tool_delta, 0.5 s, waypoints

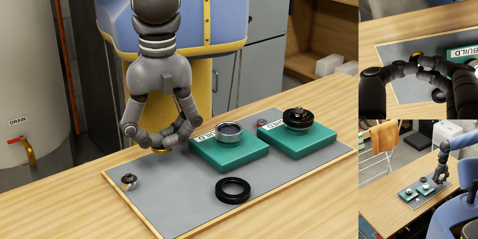R -41 436 684, 0 100 0, 94 0 34, 0, tips 0 -11 158, 15 8 160, -15 6 159. Camera 494, -1 49 87, 100 3 0

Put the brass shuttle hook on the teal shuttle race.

R497563473497508405500t500503498i500496498m500499499
